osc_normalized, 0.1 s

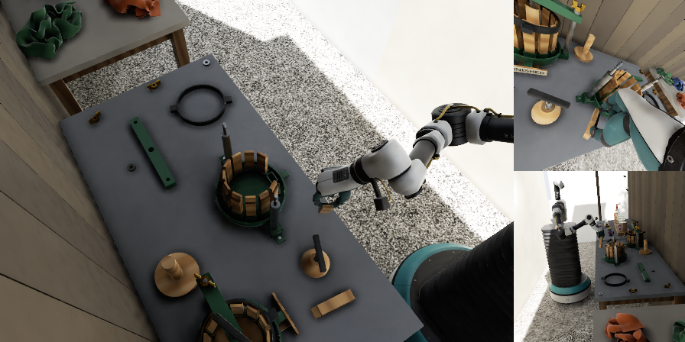R 468 -458 163, 4 5 -100, 82 -58 0, 12, tips 15 29 124, 16 67 125, 6 45 63, -10 42 57, -22 42 52. Base. Camera 842 -193 1104, -25 -41 -87, -85 53 -1

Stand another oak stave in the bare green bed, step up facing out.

[0.014, -0.087, 0.018, 0.026, -0.023, -0.110, 1.00, 0.000, 0.000, 0.000, 0.000, 0.000, 0.000, 0.000, 0.000, 0.000, 0.003, 0.008, -0.009, 0.000, 0.000, 0.000, 0.000, 0.000, 0.000]
